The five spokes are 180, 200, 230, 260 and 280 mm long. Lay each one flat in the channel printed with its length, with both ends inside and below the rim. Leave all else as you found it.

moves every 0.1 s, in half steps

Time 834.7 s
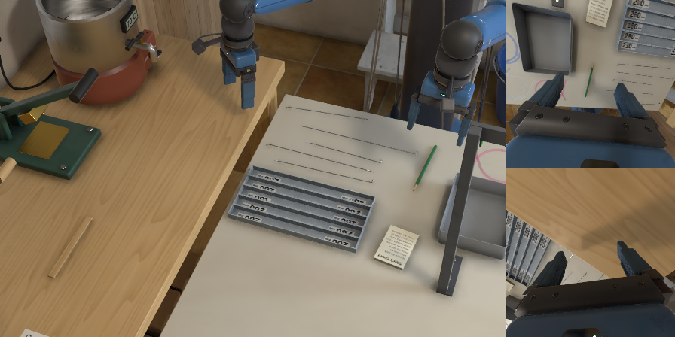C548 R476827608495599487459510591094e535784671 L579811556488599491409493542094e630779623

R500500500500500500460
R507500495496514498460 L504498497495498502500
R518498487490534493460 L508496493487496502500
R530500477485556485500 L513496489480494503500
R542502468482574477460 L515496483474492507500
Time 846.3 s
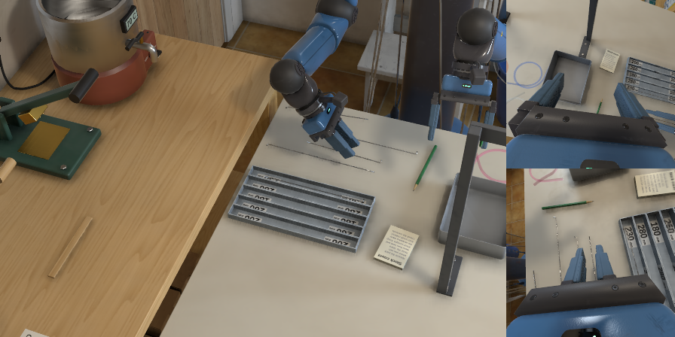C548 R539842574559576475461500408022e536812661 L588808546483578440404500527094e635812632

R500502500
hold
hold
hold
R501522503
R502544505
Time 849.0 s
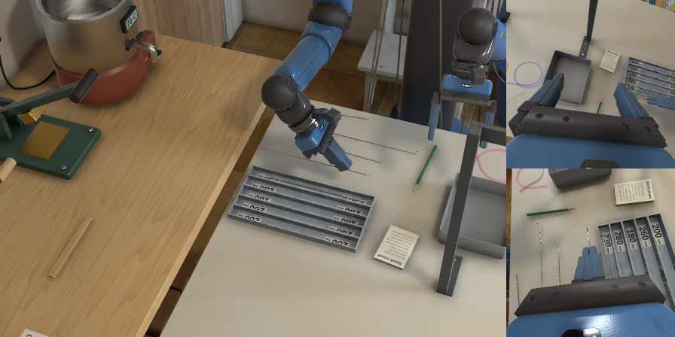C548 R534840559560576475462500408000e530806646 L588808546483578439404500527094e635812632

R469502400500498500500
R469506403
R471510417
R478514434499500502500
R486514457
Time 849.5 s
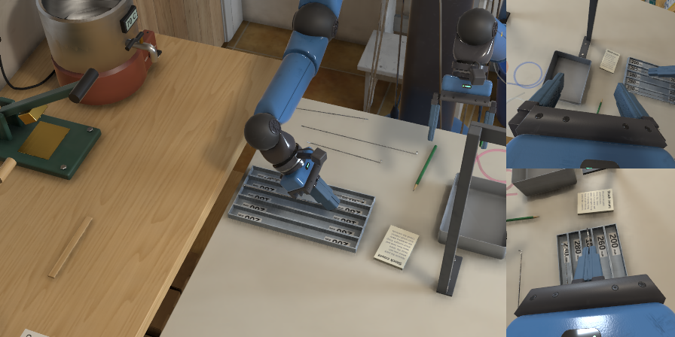C548 R526843534561576477463501407000e520789622 L588809546483578440404500527094e635812632

R491510477
R495506493
R496504498
hold
R500500500
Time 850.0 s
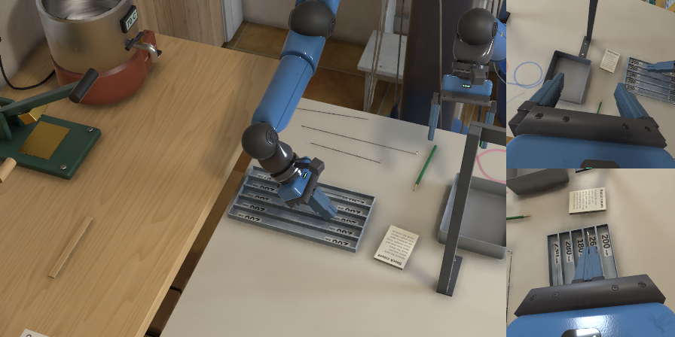C548 R525844531560576476463500407000e519785618 L588808546483578440404500527094e635812632

hold
hold
R500516500
R501530498
R501532498
R500530500
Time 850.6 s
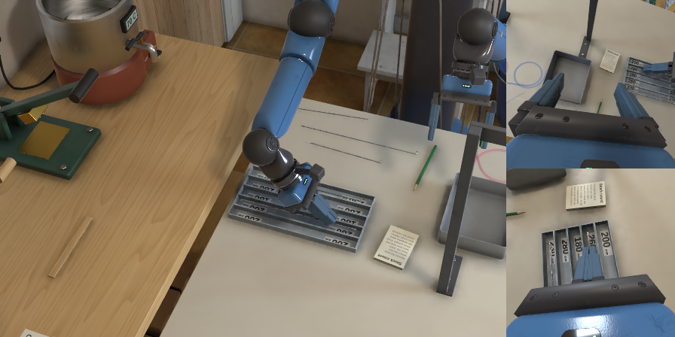C548 R525850531560576476463501407000e518782616 L588808546483578440404500527094e635812632

R500520500499502502500
R500510500499502502510
R501506503500500500507
hold
hold
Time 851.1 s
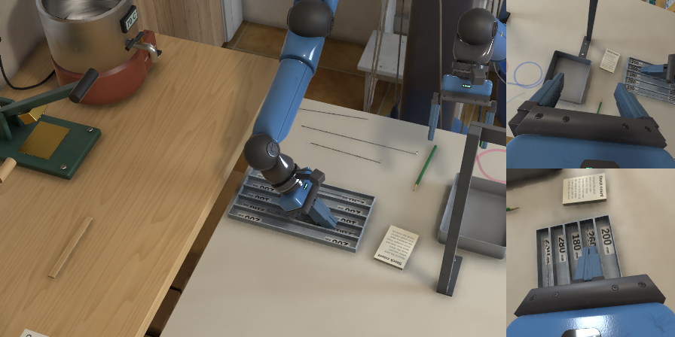C548 R525853531560576476462500407004e518781615 L588808546483578439404500527094e635812632

R500500500
hold
hold
hold
R500480500
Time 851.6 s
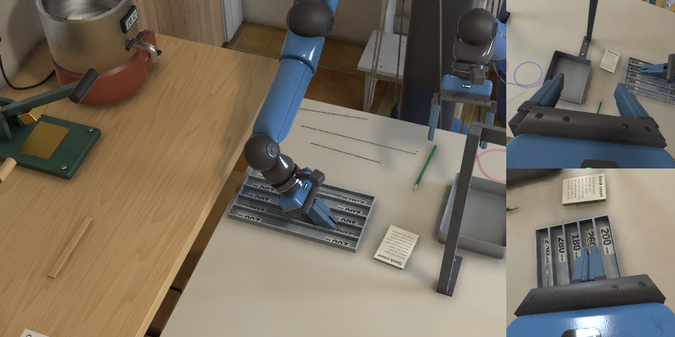C548 R525853531560576476462500407005e518781615 L588809546483578440404500527094e635812632

R501458503
R504442513
R511440531500500500517
R519452550
R526468568500502500500
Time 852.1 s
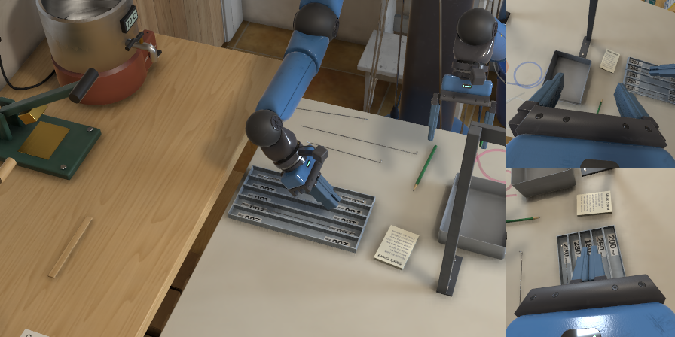C548 R527840537559577476462500407005e522793626 L588809546483578440404500527094e635812632

R529484583
R533494592
R535500593501502498500
R534502594
R532506594502502501500
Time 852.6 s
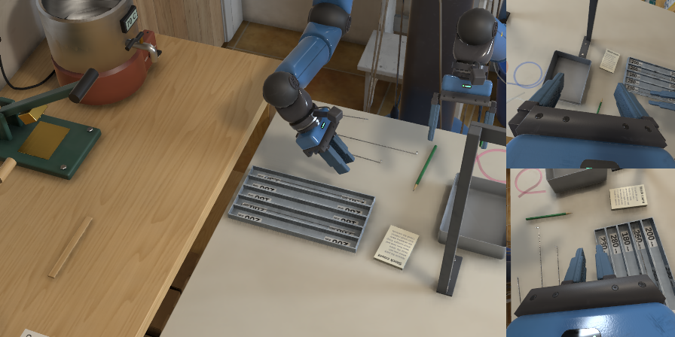C548 R536838562559577474460500408022e532808649 L588809546483578440404500527094e635812632

R532512591
R529516578
R524516562501500498500
R515512540
R509510523
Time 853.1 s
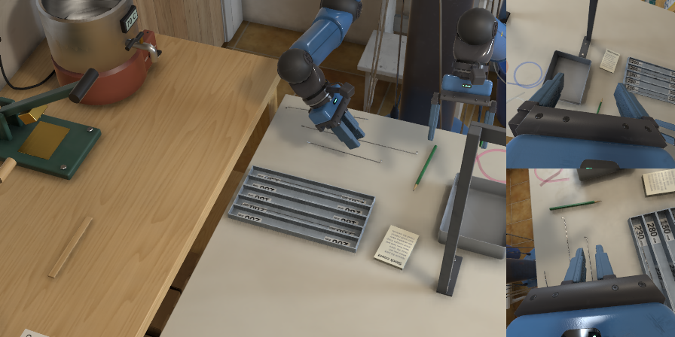C548 R543841581558577474459500409022e539814668 L588808546483578440404500527094e635812632

R504506509
R502504501
R500502500500500500500
hold
hold
R500500500
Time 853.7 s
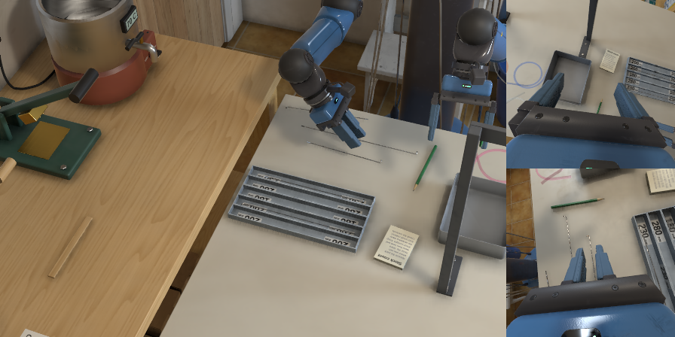C548 R543842582558577474459500409022e540814669 L588809546483578440404500527094e635812632

R500504500
R503524504
R504542505
R503546504
R500538500
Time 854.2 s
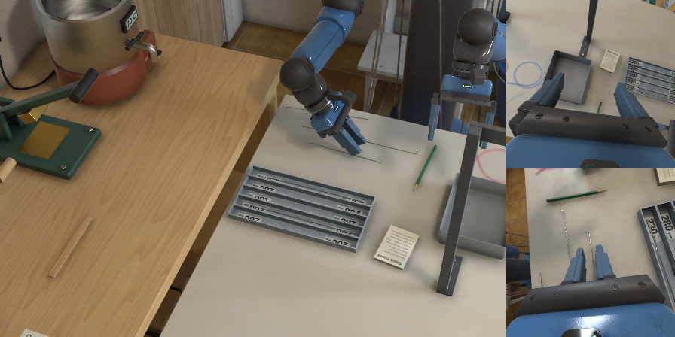C548 R544850582558577474459500409022e540814671 L588809546483578440404500527094e635812632

R500526500
R500516500
R500508500
hold
hold
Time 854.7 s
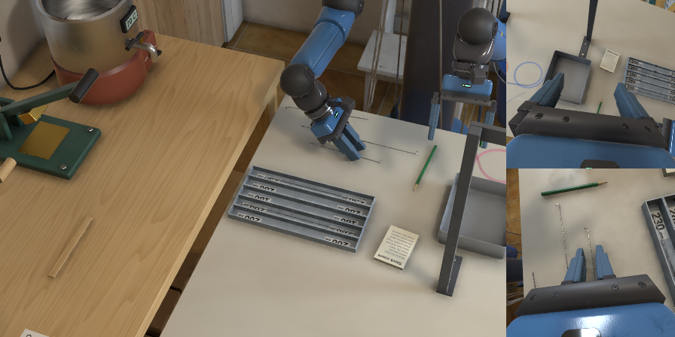C548 R544853582558577474459500409022e541814671 L588808546483578439404500527094e635812632

R500504500500500500478
hold
hold
hold
hold
hold
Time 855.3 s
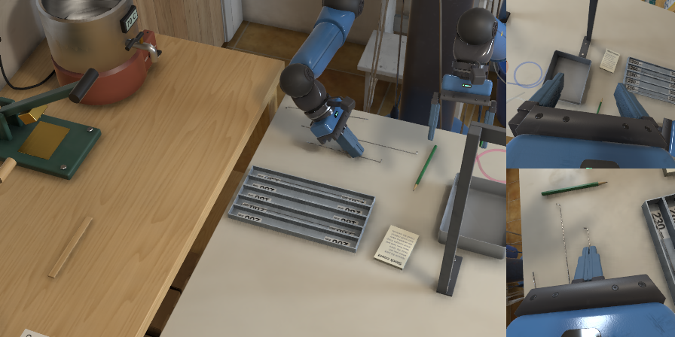C548 R544853582558577474459500409000e541814671 L588808546483578439404500527094e635812632

hold
hold
R500484500
R499462497
R496448487
R492448476
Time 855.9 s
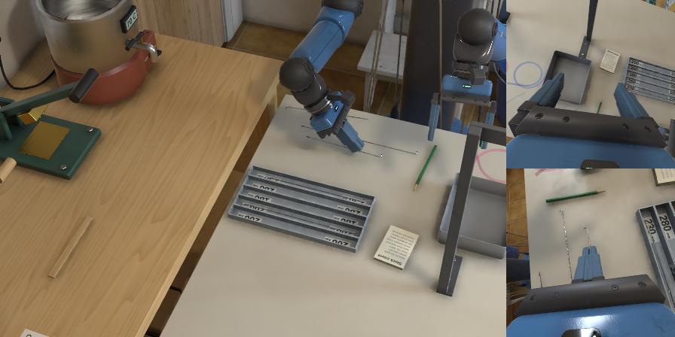C548 R543847581558577474459500409000e540814670 L588809546483578440404500527094e635812632

R483458459500498500500
R476472442
R472488429500498500500
R468496423
R466498422500498500500
